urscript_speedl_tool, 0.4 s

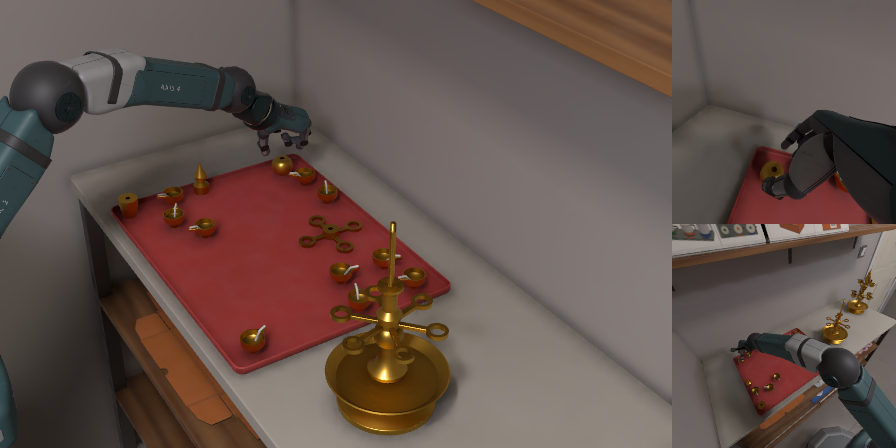R -96 868 1576, -15 90 41, 94 0 34, 32, tips 15 14 124, 15 79 126, 6 43 74. Base. Camera 930, 0 55 83, 100 0 0

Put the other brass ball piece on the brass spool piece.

speedl(in_tool([0.002, 0.000, 0.003, 0.00, 0.00, -0.01]), a=5)
rq_move(169)
set_thumb([0.000, 0.000, 0.000])
set_index([0.000, 0.000, 0.000])
set_middle([0.000, 0.000, 0.000])
set_base([0.000, 0.000, 0.000])
